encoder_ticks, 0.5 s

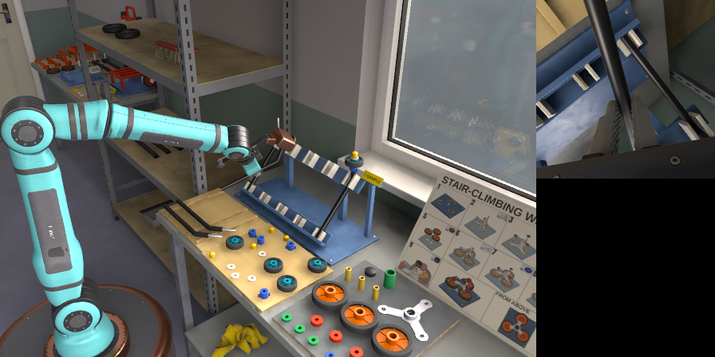R joints -65 -4 115 40 46 -21, 234 623 151, -24 60 -76, -83 28 48, 14. Base. Camera 1237 -387 924, -60 63 -49, 74 68 -2
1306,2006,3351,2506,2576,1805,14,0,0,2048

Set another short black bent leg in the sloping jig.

1374,2077,3326,2818,2704,1367,0,0,0,2048
